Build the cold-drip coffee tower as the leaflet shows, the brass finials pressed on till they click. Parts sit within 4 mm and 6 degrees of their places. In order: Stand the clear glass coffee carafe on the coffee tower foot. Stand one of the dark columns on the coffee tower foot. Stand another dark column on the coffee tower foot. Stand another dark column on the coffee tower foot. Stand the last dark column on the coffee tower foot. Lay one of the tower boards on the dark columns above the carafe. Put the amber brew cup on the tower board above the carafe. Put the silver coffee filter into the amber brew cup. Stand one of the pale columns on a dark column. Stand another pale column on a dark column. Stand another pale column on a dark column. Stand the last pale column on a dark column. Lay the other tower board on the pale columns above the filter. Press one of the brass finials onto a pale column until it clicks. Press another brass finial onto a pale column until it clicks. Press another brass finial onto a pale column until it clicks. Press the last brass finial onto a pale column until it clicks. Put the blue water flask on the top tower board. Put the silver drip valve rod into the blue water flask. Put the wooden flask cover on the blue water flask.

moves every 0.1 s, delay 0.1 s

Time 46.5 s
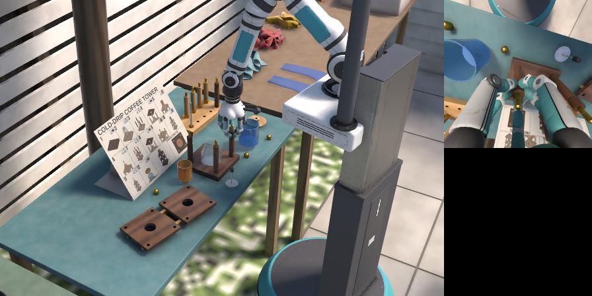C536 R510824720500600500407500464016t500485645i515495645m510513646r490513645l485495645e548667710

Rt500505497i493502496m495494496r505494496l507502496
Rt500499500i500499500m501500500r500501500l499500500
hold
Ri501500500m500500499r500500499
Rt500499500m500500499r500500499l500500499
Rt500497500i502500500m501502500r499502500l498499500
Rt500496499i503499499m502503500r498503500l497499500
Rt500498499l497499500
Rt500498500i503499500
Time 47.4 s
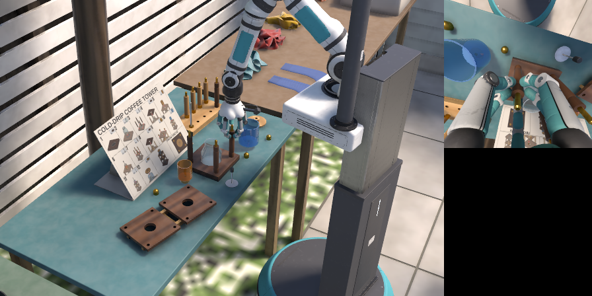C536 R510825720500600500407500464025t500480645i519494645m512516646r488517645l481494645e548668710

Rt500498502i503499501m501502501r499501501l498499501
Rr499501501l498499501
Rr499501501
Rt500499500
hold
R501498500l499500500
R501492500
R502483500
R502472500
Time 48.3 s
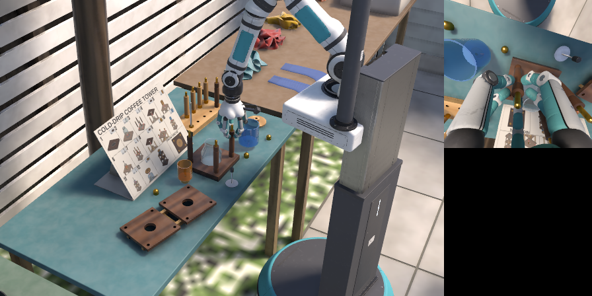C536 R510823720500600500407500464030t500477646i522493646m514519647r487518646l478493646e549667709

R502465501t500498500i503499500m501502500r499502500l498499500
R500466505500499500500t500494500i506498500m503505500r496505500l495498500
R499471512t500495500
R496476527500498500500
R494480540500498500500
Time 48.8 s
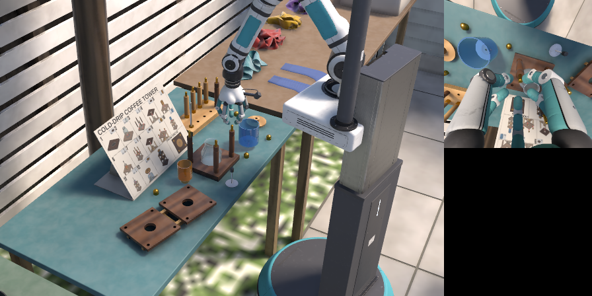C536 R510807723500600500407500463039t500472646i526491646m516522646r484522646l474491646e561657707

R493485548499497499500
R493488550500497500500
R493491550501497500500
R492493550501497500500
R492495550500497500500
